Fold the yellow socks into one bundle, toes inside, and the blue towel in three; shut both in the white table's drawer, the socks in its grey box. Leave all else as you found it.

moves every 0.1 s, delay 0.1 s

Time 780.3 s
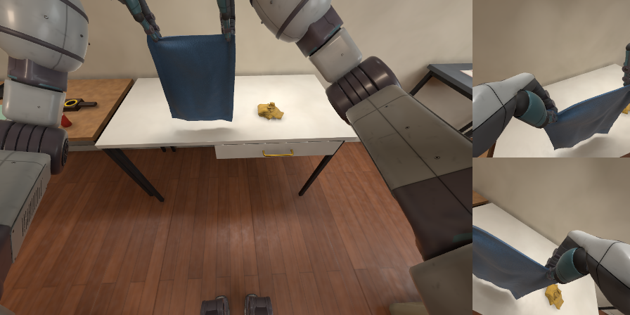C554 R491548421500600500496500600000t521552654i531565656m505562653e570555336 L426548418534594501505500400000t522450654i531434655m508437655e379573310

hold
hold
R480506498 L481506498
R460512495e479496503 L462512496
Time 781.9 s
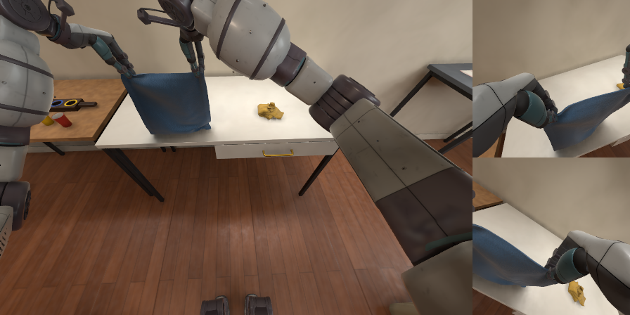C554 R462572403500600505496495600000t521552654i531565656m505562653e564564335 L398571401534594505505504400000t522450654i531434655m508437655e357591281

R501522473502500500500 L501523473
R500525482 L501526482501501500500
R500530496 L500529496
R500533509 L500532509
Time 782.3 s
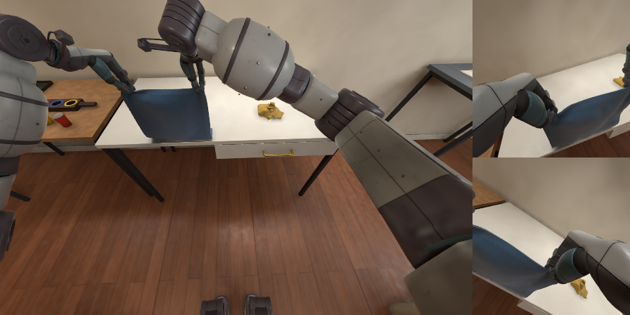C554 R463581390499600509496491600000t521552654i531565656m505562653e569571333 L399581388533594510505509400000t522450654i531434655m508437655e352598267

R500532520 L499531521498500499500
R499529527498500500500e497506498 L499529527
R498526530498500500500 L499526530498500500500
R498524531498500500500 L499525531498500500500
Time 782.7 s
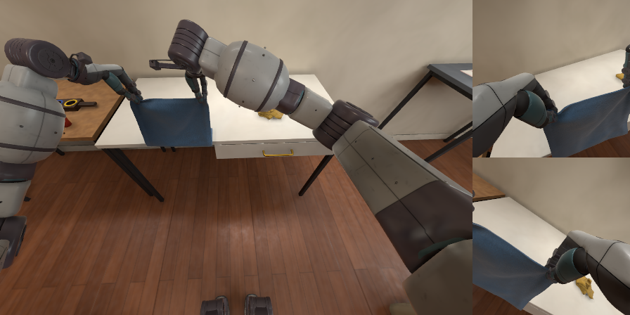C554 R462594396500600507496493600000t521552654i531565656m505562653e568577331 L399594394534594508504507400000t522450654i531434655m508437655e356602267

R498524531498500500500 L498525531498499500500
R498523532498500500500 L498524532498499500500
R498524532498500500500 L499524532498500500500
R499525531e488501501 L499524531499500501500
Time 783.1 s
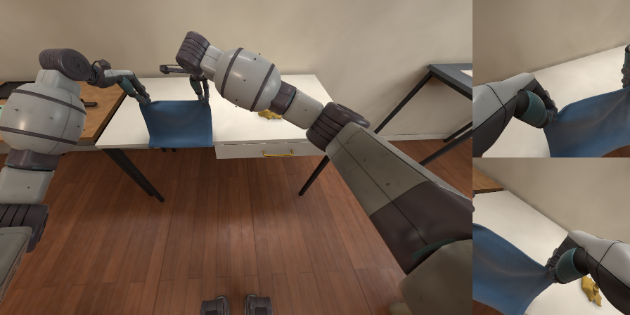C554 R462605409500600503496497600000t521552654i531565656m505562653e564578331 L398604407534594504505503400000t522450654i531434655m508437655e363603276

R498526526e491503500 L499526527
R499527520502500501500e494508498 L499528520502499501500
R499530507504500501500e501516494 L500530507504499500500
R500530494506500501500e509520491 L500531494506500500500
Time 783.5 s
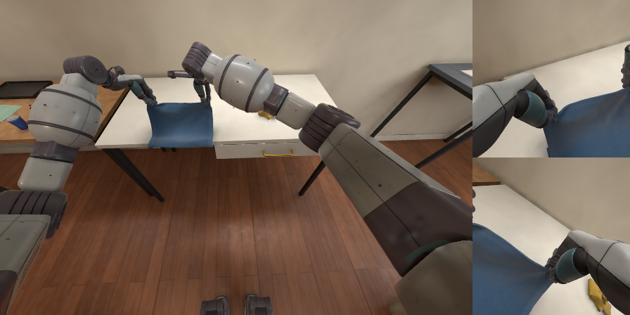C554 R462616420500600502496498600000t521552654i531565656m505562653e559580331 L398615418534594503504502400000t522450654i531434655m508437655e369604283

R501529482506500500500 L500529481506500500500
R501527474504500500500e513528486 L501527474
R502524470502500500500e512528486 L501525470502500500500
R502523469e512523487 L502524468501500500500
